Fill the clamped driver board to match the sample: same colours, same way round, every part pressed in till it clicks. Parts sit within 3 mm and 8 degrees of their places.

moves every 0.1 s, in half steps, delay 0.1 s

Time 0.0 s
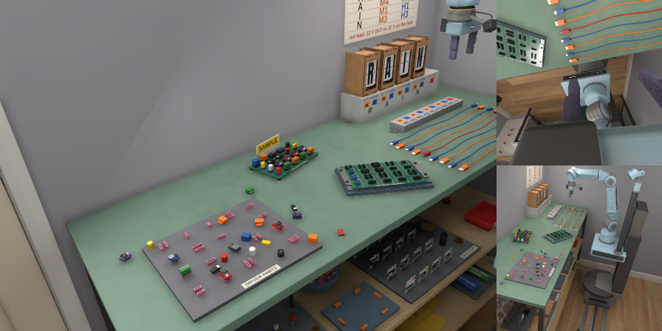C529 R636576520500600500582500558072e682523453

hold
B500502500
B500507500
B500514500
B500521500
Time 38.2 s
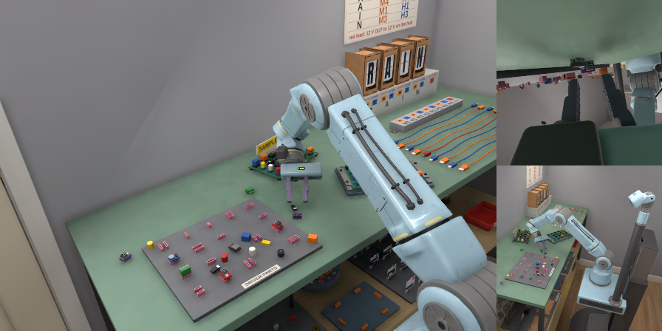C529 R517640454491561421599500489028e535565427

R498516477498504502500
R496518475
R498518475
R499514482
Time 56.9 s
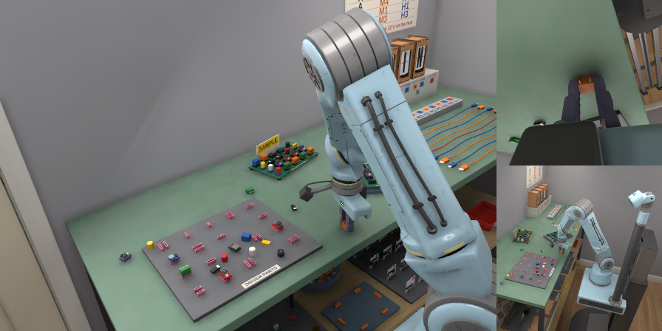C529 R546647436500600500526500403017e532535383

R500502500
hold
R500502500500500500510
R500502500500500500505
hold
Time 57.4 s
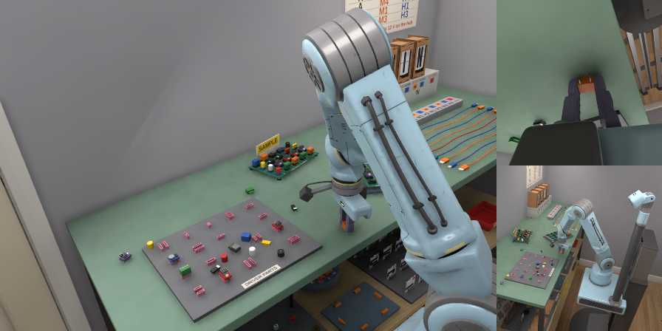C529 R546647436500600500526500403020e532535384

hold
hold
R500496502
R499492504
R500482502
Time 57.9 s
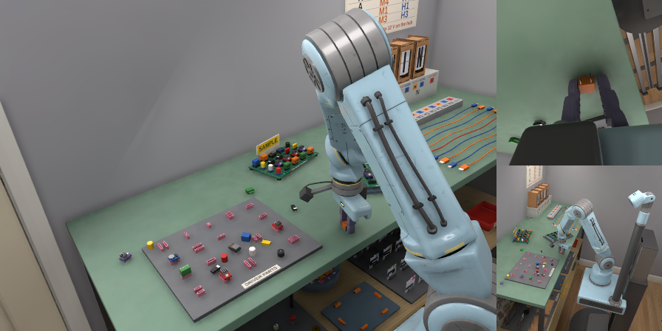C529 R546647436500600500526500403023e532535384

R500474500500496502500
R498476500497476506500
R500484500494454511500
R500488500494438513500
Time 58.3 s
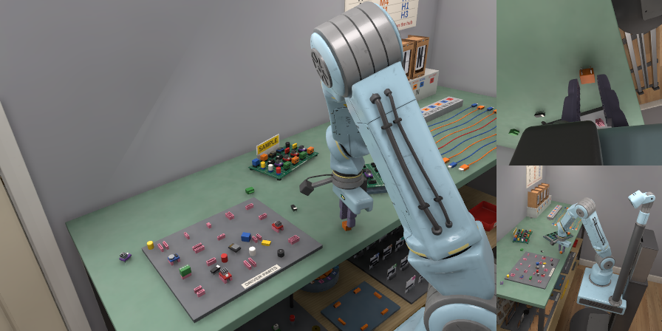C529 R546642437498600499533500406023e535533381

R498490498491434515500
R496492497488432512500
R498494498488430512500
R498494498486430510500
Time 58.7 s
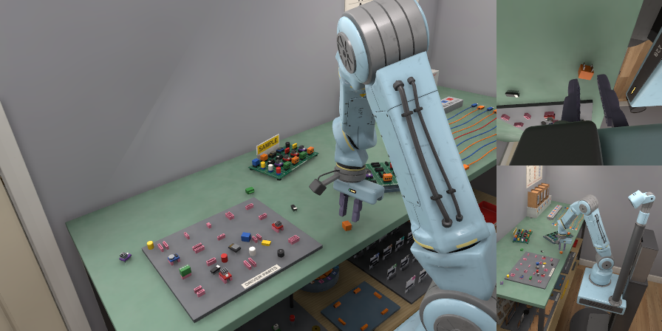C529 R546640436491599491569500428023e544531385

R499494496484432507500
R495496495483432505500
R495496493483430503500
R495496495484432501500
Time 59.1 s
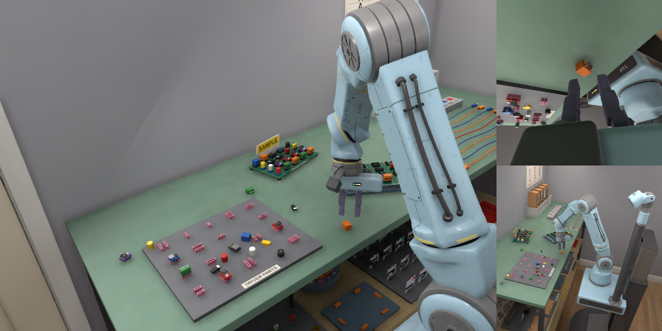C529 R545639435494596473598500479023e546532391

R497496495482430499500
R497500493483432495500e476514512
R495500493483432493500
R493498493485430491500
